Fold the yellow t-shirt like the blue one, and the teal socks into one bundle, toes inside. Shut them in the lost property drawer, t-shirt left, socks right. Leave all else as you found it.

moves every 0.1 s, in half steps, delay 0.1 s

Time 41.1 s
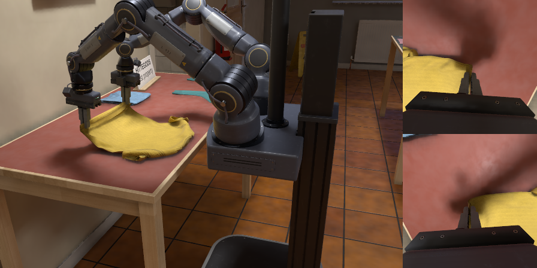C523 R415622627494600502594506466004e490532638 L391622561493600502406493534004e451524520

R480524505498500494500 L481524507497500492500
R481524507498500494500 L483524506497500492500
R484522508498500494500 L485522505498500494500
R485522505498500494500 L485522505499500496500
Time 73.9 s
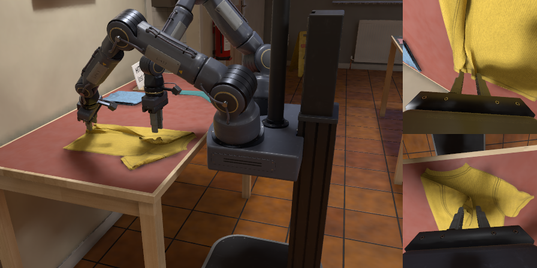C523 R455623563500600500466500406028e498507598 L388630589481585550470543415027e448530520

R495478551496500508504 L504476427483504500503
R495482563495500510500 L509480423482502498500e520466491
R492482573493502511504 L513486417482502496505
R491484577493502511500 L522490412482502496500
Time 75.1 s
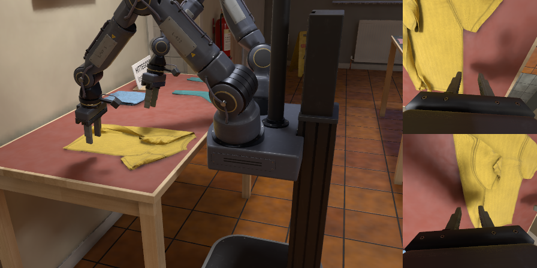C523 R440615600475595484467476409040e509505627 L410623535490599513467509406038e465507508

R441498519488504515500 L573510468488500491500
R435498519490504514500 L579514470488500491500
R434500517490502514500 L577516473491500493500
R437498514492502513500 L572518475492500494500
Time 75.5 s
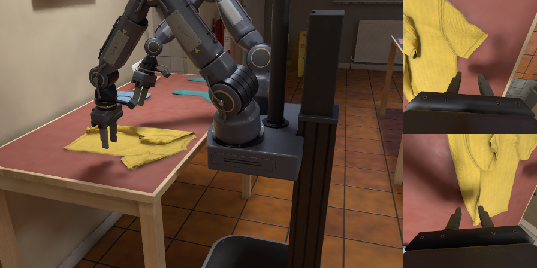C523 R426615604465591477468466412040e505512633 L426626529496600506467504406038e470503509

R440498515491502512500 L569518478492500494500
R445500511493502511500 L564518484494502494500
R451500511493502509500 L557516486494500494500
R472498506496502506500 L535508490497500497500
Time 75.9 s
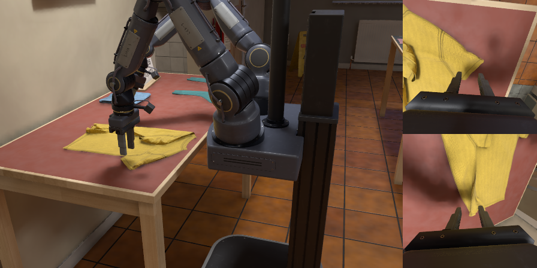C523 R415615606459587474469459414040e500518638 L438630526499600501466501406038e473501511

hold
hold
hold
R486502490506500498500
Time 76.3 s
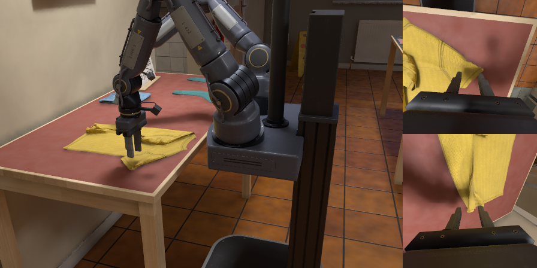C523 R413615607457586472469458415040e500519638 L441630525500600500466500406038e473501511

R469506479511500496500 L503500501
R458510470516498492500
R454514472518498491500
R451518470520500491500
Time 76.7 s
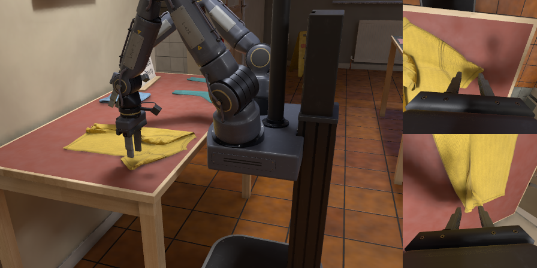C523 R406617602461590480468466411040e491521627 L441630525500600500466500406038e473501511

R451524470520500491500
R451526470520500491500
R455530474520500491503
R457532475522500490500
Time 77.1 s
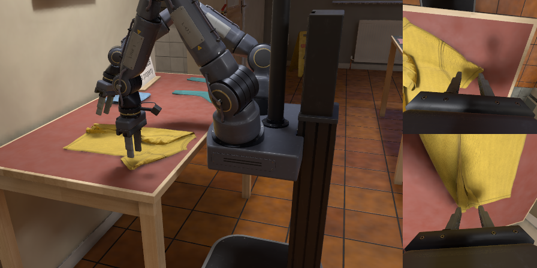C523 R394623596469595495466484407040e480530612 L441630525500600500466500406038e473501511

R463534479520500491500
R471534483519500493500
R476530487515498495500
R487516492
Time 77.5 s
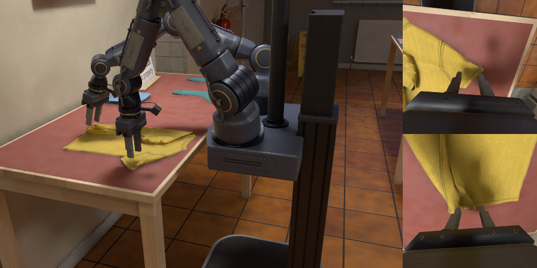C523 R388630592475596507466497406043e473543601 L441630525500600500466500406038e473501511

R497506497502500499500
hold
hold
hold
